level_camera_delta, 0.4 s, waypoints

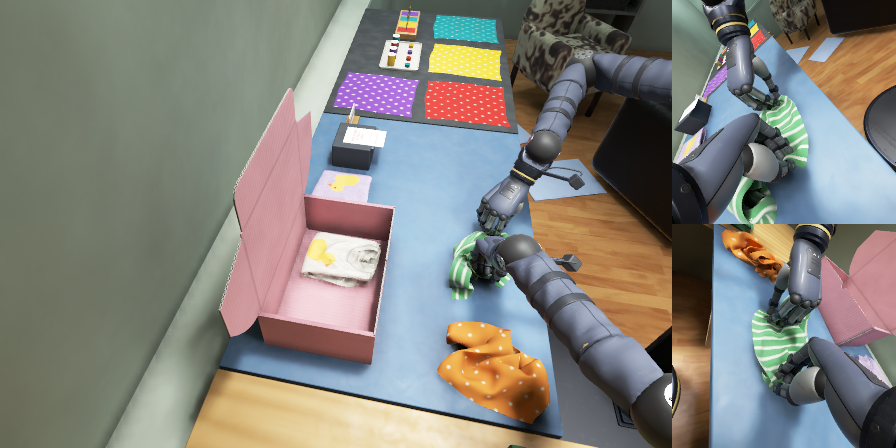R 392 772 686, 0 100 0, -76 -1 -65, 4, tips 15 35 125, 21 53 126, 4 55 126, -13 52 122, -28 53 109. L 350 773 559, 0 100 0, -17 0 -99, 5, tips 15 -34 125, 21 -55 126, 4 -53 126, -13 -53 122, -28 -52 110. Base. Camera 1588, 0 73 68, 100 1 0

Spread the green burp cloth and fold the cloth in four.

R500503500500500500496t504533486i498481492m501489495r500495500l500496500 L499503500500500500495t500488498i500507500m500505500r500505500l500502500 B500500500
